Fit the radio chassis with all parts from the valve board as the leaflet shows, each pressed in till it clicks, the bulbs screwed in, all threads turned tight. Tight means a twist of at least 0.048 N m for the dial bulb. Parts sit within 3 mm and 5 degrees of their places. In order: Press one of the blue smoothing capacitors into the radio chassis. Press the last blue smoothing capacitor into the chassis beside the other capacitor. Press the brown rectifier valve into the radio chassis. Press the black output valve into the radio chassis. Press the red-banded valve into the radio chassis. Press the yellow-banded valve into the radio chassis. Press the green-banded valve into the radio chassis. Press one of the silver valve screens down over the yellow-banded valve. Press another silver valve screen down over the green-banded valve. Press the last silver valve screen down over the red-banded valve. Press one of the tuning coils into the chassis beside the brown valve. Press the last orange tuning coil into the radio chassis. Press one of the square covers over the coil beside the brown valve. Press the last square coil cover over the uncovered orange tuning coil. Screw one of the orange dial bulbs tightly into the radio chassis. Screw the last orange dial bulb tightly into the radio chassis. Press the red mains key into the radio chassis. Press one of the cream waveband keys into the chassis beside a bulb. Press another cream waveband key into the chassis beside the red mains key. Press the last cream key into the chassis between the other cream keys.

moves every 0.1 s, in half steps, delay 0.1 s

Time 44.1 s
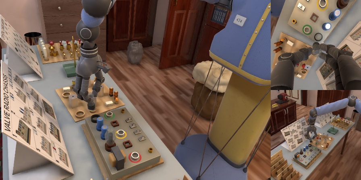C534 R466625418500600500446500416017t500480676i515519678m485520678e497508518

R522516478t500520491i500484494m500482493
R510514490
hold
hold
hold
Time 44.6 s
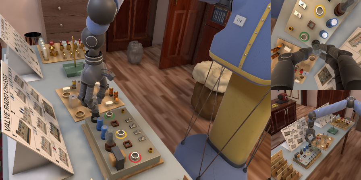C534 R469628415500600500446500416017t500480676i515519678m485520678e498510515

R505502504497500502500
R506506506495500503500
R505506504495500503500
R503504501
R502504499
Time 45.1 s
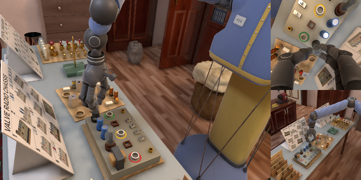C534 R469630416498600497446496416017t500480676i515519678m485520678e496511519

R503504498
R503504498
R503504501
hold
hold
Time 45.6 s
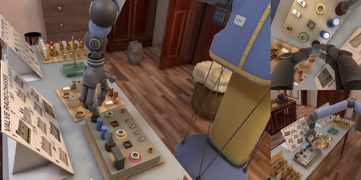C534 R469632416498600497446496416017t500480676i515519678m485520678e496512519

hold
R502506499
R502514499
R503518498
R503516498
R503520501t500523490i500482492m500479492
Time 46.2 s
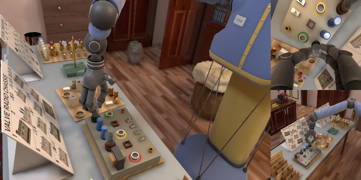C534 R469634415498600496446496416017t500480676i515519677m485520678e496514519

R503522501t500525488i500479491m500477491
R503524501t500529486i500478491m500476491
R503520498
R503510498
R503502498
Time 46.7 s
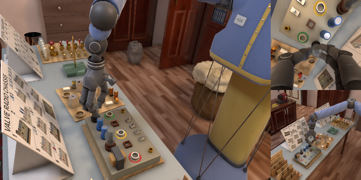C534 R469635416498600496446496416016t500481675i515518677m485520677e496515519

R504496500e501496495
R504490500
hold
hold
Rt500515494i500489496m500487496
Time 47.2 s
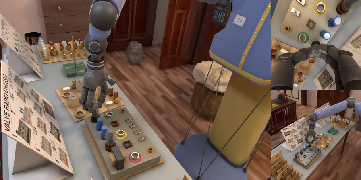C534 R469634416498600497446496416016t500480676i515518677m485520678e496513519

Rt500499500i500499500m500499500
Rt500498500i500501500m500501500
Rt500498500i500502500m500502500
Rt500498499i500503499m500503499
R502496499
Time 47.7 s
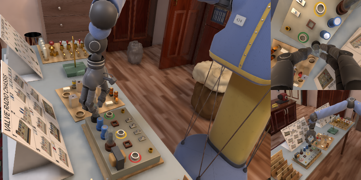C534 R469634415498600496446496416022t500477676i515521678m485523679e496513519

hold
Rt500499500i500502500
R503492501t500498501
R503478501i500502501
R503460501t500498501
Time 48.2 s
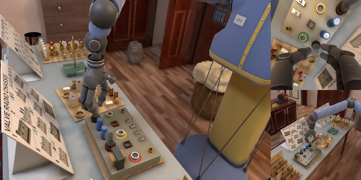C534 R469632415498600496446496416027t500475676i515524677m485524677e496512519

R502444503m500501501
R492448526502500499500
R475468561e494482542
R458492591502502499500e488492564
R449508605502502499500e485504575
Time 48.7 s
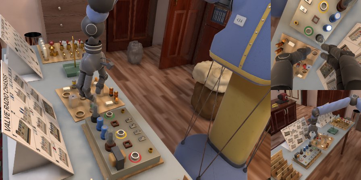C534 R465622425498600497446497416029t500474676i515525678m485525678e496506526

R448520610503500498500e486512580
R450524607e487516574
R454530600e489520566
R459534593502500499500e492524558
R466540577
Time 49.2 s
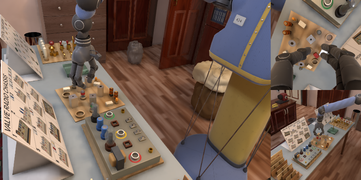C534 R450631457500600499446499416029t500474676i515525678m485525678e492509552

R475542558503502501500
R486538536
R494532517
R499520505
hold
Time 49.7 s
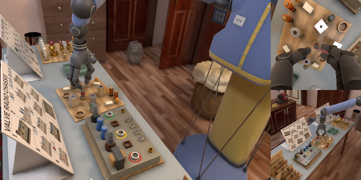C534 R445641466500600500445500416029t500474676i515525678m485525678e491515558

hold
hold
R503512501t500502499i500498499m500497499
R503528501t500510497i500492498m500492498e496520489
R503534501t500502499i500498499m500497499e496522489
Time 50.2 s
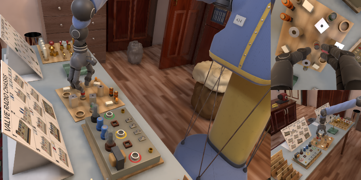C534 R446644467500600500445500416023t500477675i515522677m485523678e491517557

R502530499t500509497i500492498m500492498e496524493
R503526498t500497502i500501501m500501501e496524493
R503518498t500503500i500497500m500497500e497520495
R503508498t500496503i500503502m500503502e498514492
R502502499t500497501m500502501e499510494
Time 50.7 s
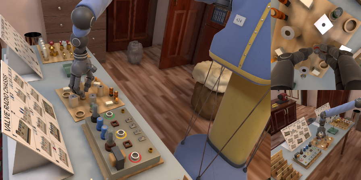C534 R445651467500600500445500416016t500480675i515519677m485519677e490521556

R503500501t500497501e499508494
R504498500
hold
hold
Rt500504500i500495500m500495500
Rt500505500
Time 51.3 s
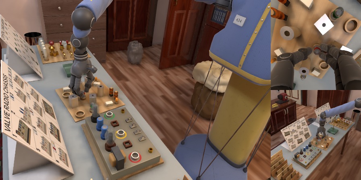C534 R446652467500600500445500416021t500478676i515521678m485521678e490521556

Ri500494500m500494500
Rt500505500i500494500m500494500
Rt500499500i500494500m500499500
Ri500498500
Rt500506498i500496498m500494498
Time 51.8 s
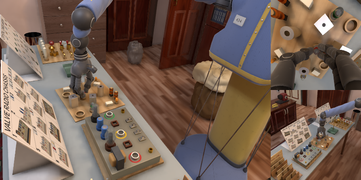C534 R445652467500600500445500416011t500482677i515514679m485516679e490521556

Rt500513496i500494497m500491497
R502496499t500513495i500493496m500491496
R502484499i500492497m500490497
R502468499m500490496
R505450497
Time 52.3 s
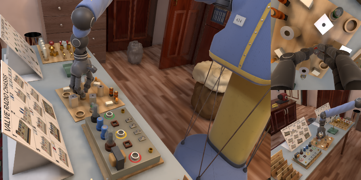C534 R445650467500600500445500416008t500484676i515513678m485515678e490519557

R509434492500498500500t500510496
R518422476500494500500e507460484
R532416456502492499500e510452469
R548422431502488499500t500511496i500491497e510460448
R559434413502482499500e511466434
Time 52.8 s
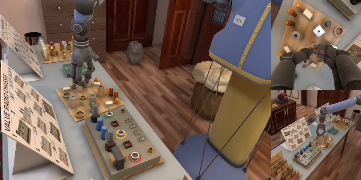C534 R450631459499600500449499414008t500484676i515513678m485515678e493507552

R567448404502480499500t500510496e511474427
R571460402500480500500i500492496e512482420
R571472402500480500500t500511495m500490496e513488419
R571476399499480498500t500511496i500492497e517490412
R572482397499480498500e520494406
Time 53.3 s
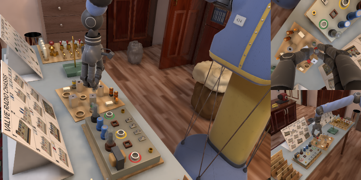C534 R468619432500600500467500406008t500484676i515513678m485515678e497500530

R574486396500480500500t500510496
R576490395500480500500
R574492396500480500500e529506402
R572496397500480500500e536504401
R574500396498480501500e540506401
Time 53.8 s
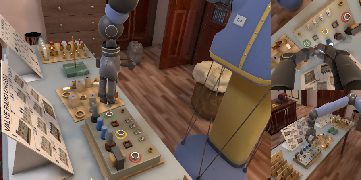C534 R488617403500600501486501401008t500483676i515513678m485514678e505499503

R573508398498478501500e543512402
R571516399498480501500e545522401
R564534410500482500500e542534409
R555548427500486500500t500511495e536544422
R537554449498490501500t500513495i500490496m500489496e523544448
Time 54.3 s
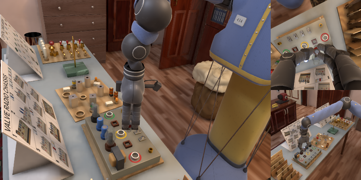C534 R506623376500600501504501400008t500483676i515513678m485514678e516505478

R523556471498494501500t500514494i500489495m500487495e512544465
R510544490t500515494i500488495e503536482
R505528497497498499500t500512495i500490496m500488496
R502512499t500510496i500492497m500490496
R503502501
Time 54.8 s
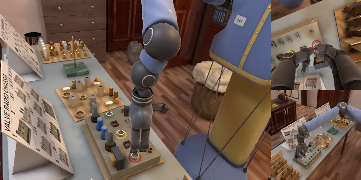C534 R510635370501600500509500400007t500484676i515513678m485514678e518512473

hold
hold
R502502499499500503500
R502508499499500505500
R502508499498500504500
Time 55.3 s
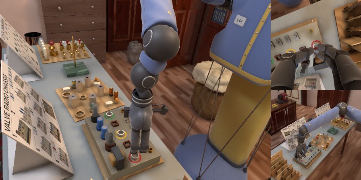C534 R510636370499600500509500400007t500484676i515513678m485514678e517513473

R502504499
R503504501
R504506500
R502506499
R502506499
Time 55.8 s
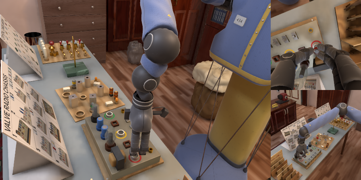C534 R510638370498600499509499400007t500484676i515513678m485514678e517514474

R503504501t500511496
Rt500513495i500491496m500489495
Rt500514494i500489496m500487495
Rt500515494
Rt500518492i500486494m500484493
R501508502495500499500t500527486i500479490m500477489
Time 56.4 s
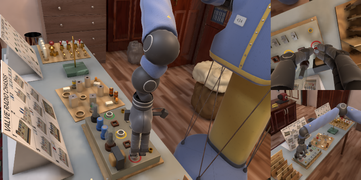C534 R510639370498600499509499400007t500484676i515512678m485514678e517514473

R501516502491500496500t500529484i500477489m500475488
R499518503
R503520501497500499500
R504522500
R502522499
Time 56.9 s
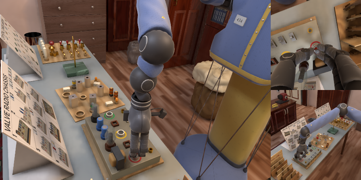C534 R510641370500600494509494401005t500486675i515512677m485514678e514517477

R502518499
R503516501
R503510501
R502502499
R503498501
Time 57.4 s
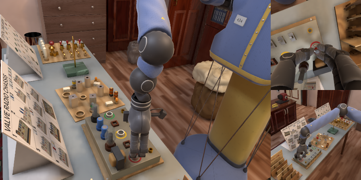C534 R509641370500600494509494401005t500486675i515512677m485514678e513517478

R503496501
hold
hold
Rt500525488i500480491m500478490
Rt500512494i500491495m500490495
Rt500497500i500504499m500503499
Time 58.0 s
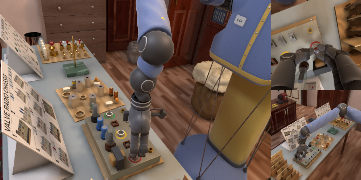C534 R510641370500600494509494401006t500485675i515512678m485514678e513517478

Rt500492501i500509500m500507500
Rt500491502i500509501m500507500
Ri500508501m500507501
R502490499t500498501i500503501m500503501e507494492
R502478499m500500501
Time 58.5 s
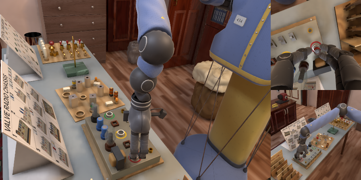C534 R510641370500600494509494401023t500476677i515522678m485522678e513517478

R503462501i500499500m500499500
R504446502
R491436517500502500500
R474436540502506499500
R457446566502510499500e475464558
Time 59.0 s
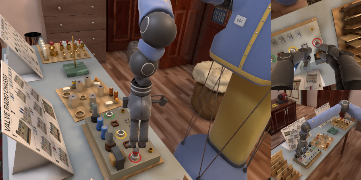C534 R507626374500600494507494400022t500477677i515522678m485522678e512507484

R441460587503514501500
R436474597502516499500
R433484601502518499500e462494586
R431488601504516500500e468494585
R435492600504516500500e473496578
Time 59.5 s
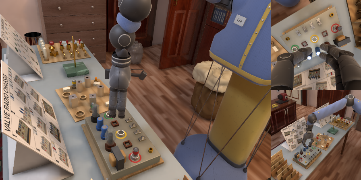C534 R491620398499600495493495400022t500477677i515522678m485522678e504501504

R434496598502516499500e472504580
R436498597502516499500e476506578
R433500601503516501500e479508576
R433502601503516501500e483506579
R435502600502516499500e486506572
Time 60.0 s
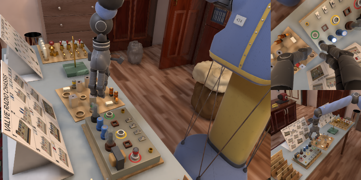C534 R470620430499600496476496403022t500477677i515522678m485522678e496501534

R434502598503516498500e489510569
R432504599503516501500e489514569
R435508600503516501500e492512567
R437510599503516501500e494514561
R434512598503516501500e494520559
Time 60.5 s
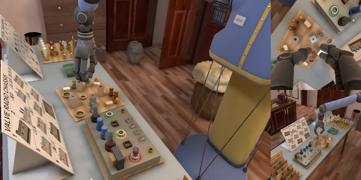C534 R451623458499600498461498408022t500477677i515522678m485522678e494503555

R436516597502516499500e495522551
R435522600502516499500e497524550
R438526593503514501500e496528546
R445532582503514501500e496530532
R458540563503512501500e495534524
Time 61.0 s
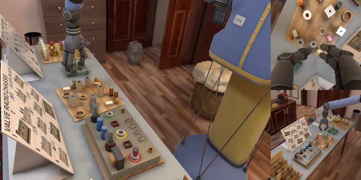C534 R433630484501600499448500414022t500477677i515522678m485522678e493508569

R474546543e494536513
R488544523501504502500e493532500
R497534506e494524494
R503520501
R503506501
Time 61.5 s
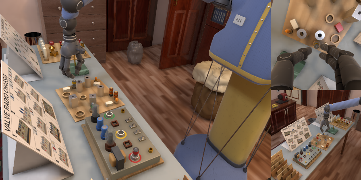C534 R429641491500600500445500416022t500477677i515522678m485522678e492514571

hold
hold
hold
R503508498
R505522497
R503530498
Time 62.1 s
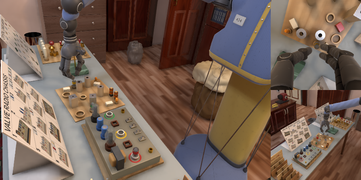C534 R429643491500600500445500416022t500477677i515522678m485522678e492516571

R503532498
R503526498
R502516499
R503510501
R504504500
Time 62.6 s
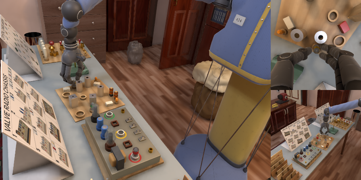C534 R429651491500600500445500416022t500477677i515522678m485522678e491521570

hold
hold
R502498499
hold
Rt500504500i500496500m500496500
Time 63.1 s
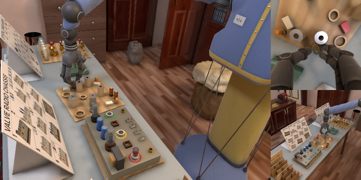C534 R429652491500600500445500416022t500477677i515522678m485522678e491521570

Rt500505500i500495500m500495500
Rt500505500i500495500m500495500
Rt500505500i500495500m500495500
Rt500505500i500495500m500495500
Rt500500499i500495500m500499500
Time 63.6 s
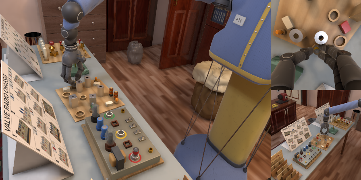C534 R429651491500600500445500416011t500482677i515516678m485517679e491521570

Rt500502499i500499500m500498499
Rt500508497i500496498m500494497
Rt500514495i500493496m500490496
hold
R504494500t500511496
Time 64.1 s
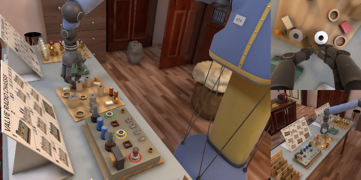C534 R429652491500600500445500416007t500485676i515514678m485515678e491521570

R504482500i500492497
R503468501
R502450499e504476500
R505436497500498500500e506466499
R515422482500494500500e507462492
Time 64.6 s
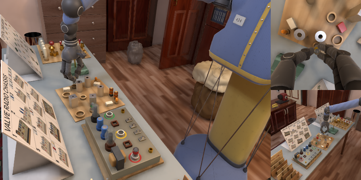C534 R429641490500600500446499416007t500485676i515514677m485515678e492515571

R529420463500490500500e505464481
R547430436502484499500t500512495i500491497m500490496e504464463
R562448416502476499500t500513494i500490496m500488495e502470448
R572464404502472499500t500515494i500489496e502478439
R573472403500472500500t500510496i500492497m500491497e501484433
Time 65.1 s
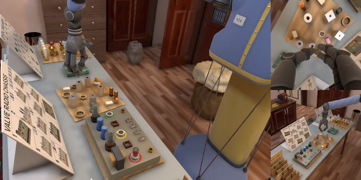C534 R442626472499600500462500408007t500485676i515514678m485515678e494504562

R575480402500472500500e502486427
R575484402499472498500e503492425
R574486400499472498500e504498422
R574488400500472500500e506498418
R573494403500474500500e510496416
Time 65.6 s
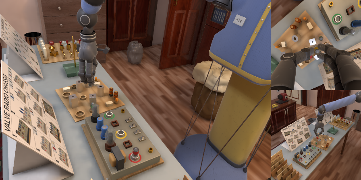C534 R462622444499600500488500401007t500485676i515514678m485515678e495500542

R576496399499472498500e513498414
R573496403499472498500m500490497e515502413
R575500402500472500500m500491497e518504411
R573506403498472501500e520508410
R573512403497472499500e523514406
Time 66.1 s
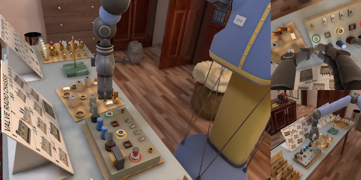C534 R482623416500600500515500401007t500485676i515514678m485515678e500499517

R567520411500474500500e524518413
R558526423500478500500m500490496e523524423
R547534441498484501500e516528440
R531538462498490501500
R518534478t500512495i500490497m500489496
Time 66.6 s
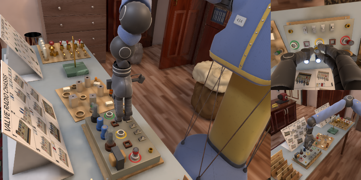C534 R495630398500600501532501405007t500485676i515514678m485515678e505502500

R507524492498498501500t500510496i500492497m500491497
R504512500
hold
R503498498
hold
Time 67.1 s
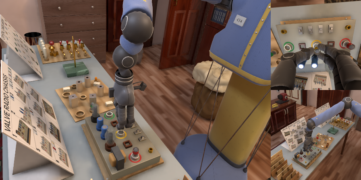C534 R496635396500600500534500406007t500485676i515514678m485515678e505506497

hold
hold
R502502503495500499500
R500506504489500497500
R500506504m500490496
